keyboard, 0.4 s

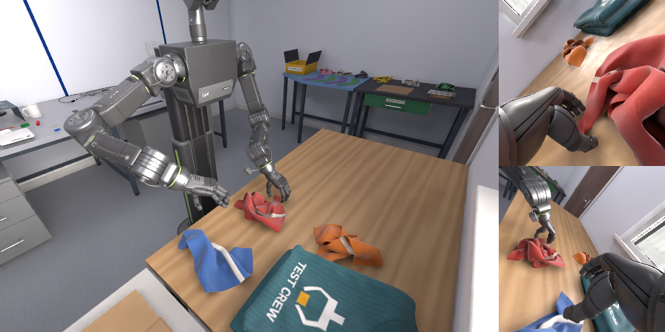R -119 449 507, 17 98 3, 97 -18 18, 60, tips 12 3 104, 18 75 105, 3 75 105, -11 76 102, -22 74 92. L 91 620 727, 1 100 0, -80 1 60, 46, tips 13 -10 104, 18 -69 105, 3 -69 105, -10 -69 102, -23 -71 92. Base. Camera 1412, -1 54 84, 100 3 0

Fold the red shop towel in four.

L> x27 thumb 1 -20 -3 index 0 11 -1 middle 0 5 -1 ring 0 6 0 little 0 6 0
